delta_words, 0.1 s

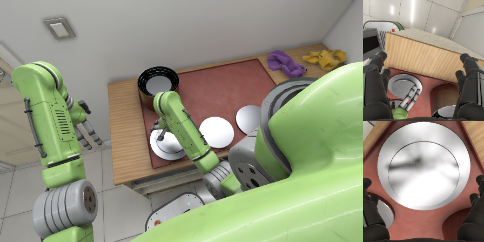R -46 720 337, 0 100 0, -91 0 41, 126, tips 18 -94 133, 18 94 134, -18 94 134, -18 -94 134. L -346 560 290, 0 100 0, -50 0 87, 126, tips 18 74 147, 18 -74 147, -18 -74 147, -18 74 147. Base. Head -30 60. Camera 779, 0 87 50, 100 0 0

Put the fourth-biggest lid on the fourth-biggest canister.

R down 2 tipaway 0t500502502i500498501m500498501r500502501 L right 0 B500500500
